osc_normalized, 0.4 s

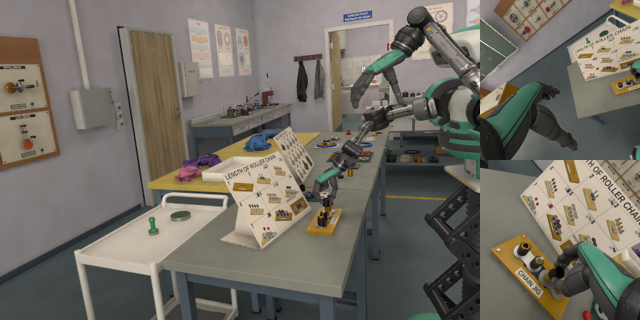R 519 -69 87, 1 0 -100, 100 1 1, 20, tips 15 29 124, 23 64 125, 6 65 125, -10 43 56, -22 42 51. L 387 279 487, 0 0 -100, -100 0 0, 96, tips 15 12 123, 21 -106 124, 4 -106 125, -13 -107 122, -28 -104 102. Base. Camera 582 1341 584, 18 -96 -22, -98 -17 -9

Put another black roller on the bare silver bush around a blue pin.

[0.000, 0.000, -0.112, 0.000, 0.000, 0.000, 0.88, 0.000, 0.000, 0.000, 0.000, 0.000, 0.000, 0.000, 0.000, 0.000, 0.000, 0.000, 0.000, 0.000, 0.000, 0.000, 0.000, 0.000, 0.000, 0.000, 0.000, 0.000, -1.00, 0.000, 0.000, 0.000, 0.000, 0.000, 0.000, 0.000, 0.000, 0.000, 0.000, 0.000, 0.000, 0.000, 0.000, 0.000, 0.000, 0.000, 0.000]
